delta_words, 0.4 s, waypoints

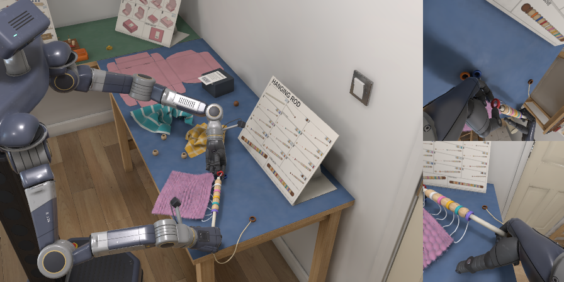R -30 1168 927, 5 90 44, 100 -8 5, 36, tips 60 -13 115, 21 42 62, 5 33 87, -10 37 59, -15 24 69. L -1 1104 1168, -10 8 -99, -14 -99 -6, 8, tips 18 -30 107, 18 -62 109, 6 -44 65, -10 -42 58, -21 -40 52. Base. Camera 1953, -1 63 78, 100 2 0

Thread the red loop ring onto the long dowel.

R right 0 tipaway 0 close 1t500500501i500500500m500500501r499503498l502500499 L left 4 up 2 near 10 tipnear 1 close 8t500498499i501506497m500500501r500500500l500500500 B500500500
